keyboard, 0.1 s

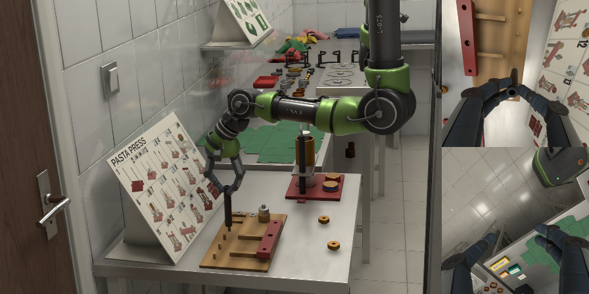R 550 411 2166, 0 100 0, -72 0 -70, 64, tips 0 -41 145, 12 40 147, -12 40 147. L -29 610 1481, 0 100 0, -97 0 25, 8, tips 0 11 145, 12 -14 146, -12 -14 147. Base. Camera 1522, -2 32 95, 100 7 0

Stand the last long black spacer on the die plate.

L> d8 r8 w10 q1 x8 thumb 0 -2 -1 index 0 2 -1 middle 0 1 -1
